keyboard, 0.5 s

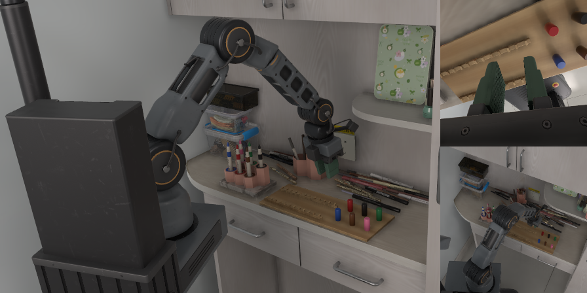R 226 654 1350, 15 98 10, 55 0 -84, 26. Base. Camera 776, -4 38 92, 99 11 0

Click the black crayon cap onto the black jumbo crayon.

> d69 f46 s58 k1 q9 j2
